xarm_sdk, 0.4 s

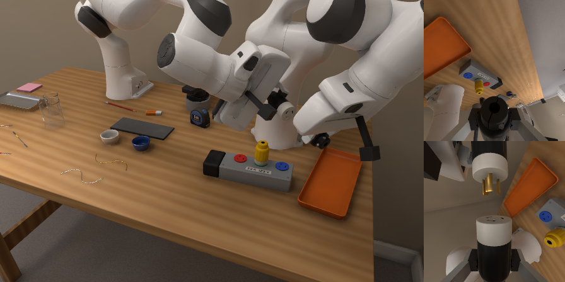R 326 436 271, -62 62 -48, 28 -40 -87, 37. L 390 553 247, -1 -47 -88, 89 -41 21, 37. Camera 985 660 596, -72 -44 -54, -52 86 0
right.set_servo_cartesian([326.0, 435.6, 270.5, -118.8, 4.0, 42.7])
right.set_gripper_position(397)
left.set_servo_cartesian([389.5, 553.1, 247.1, 166.4, 25.1, 59.4])
left.set_gripper_position(397)

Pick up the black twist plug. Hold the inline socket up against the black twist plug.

right.set_servo_cartesian([312.8, 452.6, 281.5, -112.0, 6.7, 41.4])
right.set_gripper_position(291)
left.set_servo_cartesian([378.3, 550.5, 258.0, 164.2, 25.4, 51.3])
left.set_gripper_position(4)
